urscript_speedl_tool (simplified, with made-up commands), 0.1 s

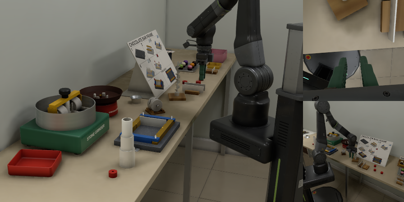R 246 522 1888, -1 100 -1, 32 1 95, 22. Base. Camera 639, 0 32 95, 100 -1 0

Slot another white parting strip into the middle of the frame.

speedl(in_tool([0.100, 0.198, 0.062, 0.00, 0.00, 0.00]), a=5)
rq_move(204)
set_base([0.000, 0.000, 0.00])
